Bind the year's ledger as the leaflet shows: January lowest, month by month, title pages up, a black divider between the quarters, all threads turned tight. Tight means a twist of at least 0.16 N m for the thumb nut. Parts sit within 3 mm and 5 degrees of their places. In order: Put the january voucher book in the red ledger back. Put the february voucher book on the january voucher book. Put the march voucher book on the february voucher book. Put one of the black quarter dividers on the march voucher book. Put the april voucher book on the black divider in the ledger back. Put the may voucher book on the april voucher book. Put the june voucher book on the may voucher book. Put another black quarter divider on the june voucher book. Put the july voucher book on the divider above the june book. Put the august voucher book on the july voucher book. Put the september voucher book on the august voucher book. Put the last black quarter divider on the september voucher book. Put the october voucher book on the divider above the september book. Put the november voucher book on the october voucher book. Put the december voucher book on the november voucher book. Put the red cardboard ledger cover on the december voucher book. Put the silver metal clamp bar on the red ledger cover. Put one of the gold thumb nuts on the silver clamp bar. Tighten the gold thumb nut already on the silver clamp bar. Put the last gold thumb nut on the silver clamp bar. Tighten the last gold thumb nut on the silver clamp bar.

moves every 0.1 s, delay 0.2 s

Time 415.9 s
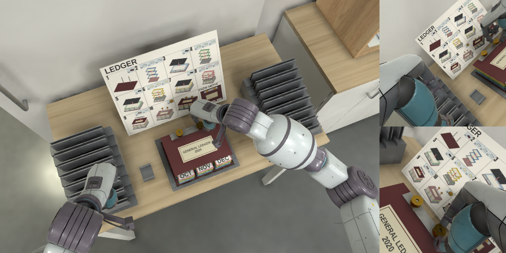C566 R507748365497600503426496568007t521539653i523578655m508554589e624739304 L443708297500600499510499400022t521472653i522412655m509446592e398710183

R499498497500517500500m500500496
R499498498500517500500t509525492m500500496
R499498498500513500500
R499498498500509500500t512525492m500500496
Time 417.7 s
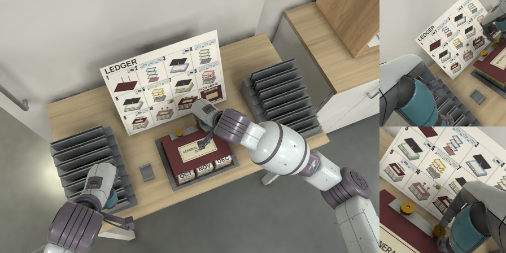C566 R507748365497600504452496588007t515539652i524577655m509556579e620741303 L443708297500600499510499400022t521472653i522412655m509446592e398710183

Rt502500500i500500499
Rt502498500i500501499
Rt503493500i499505499m500499502
Rt506488501i499511500m500501505
Rt506486501i498514500m500499508
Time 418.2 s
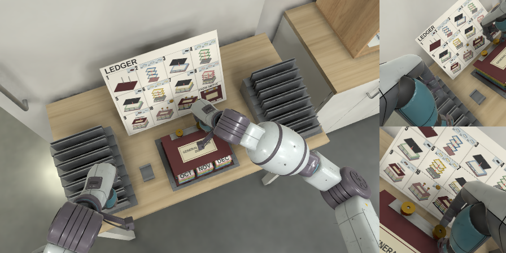C566 R507748364497600504452496588011t514537652i523580654m509556579e620741303 L443708297500600499510499400022t521472653i522412655m509446592e398710183

Rt504488501i498513501m500500507
Rt502490501i499511501m500500507
Rt501490500i500510500m500499506
Rt501489500i500510500m500499505
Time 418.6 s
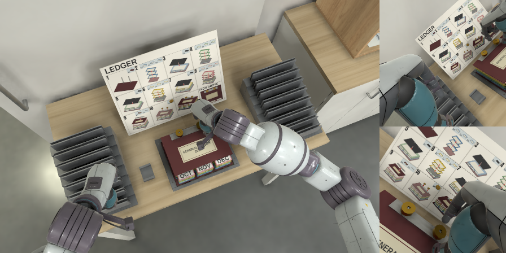C566 R507748364497600504453496588033t520522653i521595655m509555587e620741303 L443708297500600499510499400022t521472653i522412655m509446592e398710183

Rt500490500i500509500
Rt500493500
hold
hold
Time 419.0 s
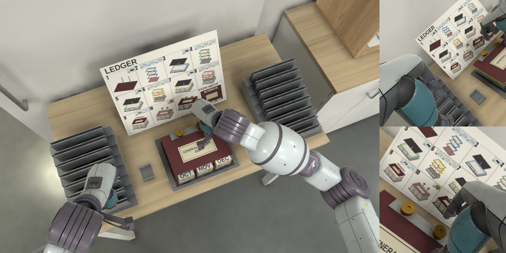C566 R507748364497600504453496588049t521511653i521606655m509554593e620741303 L443708297500600499510499400022t521472653i522412655m509446592e398710183

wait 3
R500498500
R500496500
R500488500
R500478500
